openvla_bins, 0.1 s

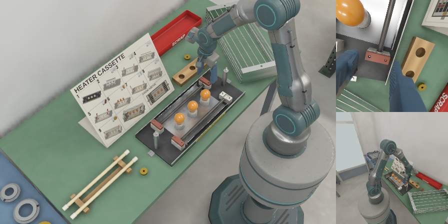R 149 -182 1673, -7 51 86, -73 -61 30, 64. Base. Camera 1347, -2 -58 -82

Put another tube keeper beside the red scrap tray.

128 131 131 128 128 128 181 128 128 128
